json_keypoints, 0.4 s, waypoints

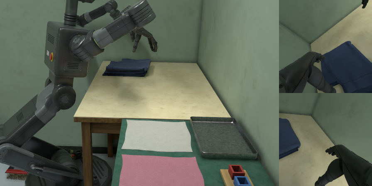R 425 -119 207, -1 3 -100, 100 -9 -1, 96, tips 15 -12 123, 21 104 125, 4 106 125, -12 107 121, -27 101 104. L 470 245 207, -10 2 -100, -90 43 10, 96, tips 15 12 123, 21 -106 124, 4 -106 125, -13 -107 122, -28 -104 102. Base. Camera -382 -1621 559, 44 83 -34, 89 -46 2
{"right": {"points": [426.0, -123.3, 326.9, 367.6, -114.5, 207.4, 483.2, -124.5, 206.5], "thumb": [14.7, -12.1, 123.0], "index": [21.2, 103.9, 124.8], "middle": [3.7, 106.3, 125.1], "ring": [-12.3, 107.1, 121.4], "little": [-27.4, 101.3, 103.9]}, "left": {"points": [481.7, 242.2, 326.2, 418.1, 269.7, 212.4, 522.2, 219.7, 201.3], "thumb": [14.6, 12.2, 122.7], "index": [21.2, -105.7, 124.1], "middle": [3.7, -106.1, 125.4], "ring": [-12.8, -107.1, 121.8], "little": [-27.8, -104.0, 102.4]}, "base": [0.0, 0.0, 0.000]}

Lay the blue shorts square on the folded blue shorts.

{"right": {"points": [405.2, -153.0, 333.4, 347.1, -153.9, 213.5, 463.1, -152.5, 213.4], "thumb": [14.7, -12.3, 122.5], "index": [21.3, 106.0, 124.6], "middle": [3.7, 106.5, 125.1], "ring": [-12.2, 106.6, 121.1], "little": [-28.0, 103.8, 102.7]}, "left": {"points": [449.1, 248.0, 331.4, 386.5, 276.3, 217.2, 491.7, 228.6, 206.6], "thumb": [14.6, 12.3, 122.6], "index": [21.2, -105.9, 124.7], "middle": [3.8, -106.8, 125.3], "ring": [-12.7, -107.3, 121.7], "little": [-27.8, -104.9, 102.2]}}
